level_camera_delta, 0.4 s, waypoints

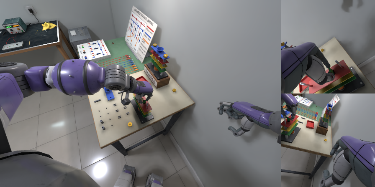R 320 403 153, -17 98 -2, -16 0 99, 30, tips 16 16 107, 16 78 108, 6 44 74, -10 40 66. L 18 458 284, 1 100 1, -90 1 -43, 10, tips 16 -30 124, 15 -63 126, 7 -45 63, -11 -43 57. Base. Camera 605, 0 82 58, 100 0 0

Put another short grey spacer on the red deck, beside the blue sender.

R500500500500500500501t499500500i500500500m500500500r500500500 L446477523493510498505t500503500i500496500m500501509r501502508 B500500500
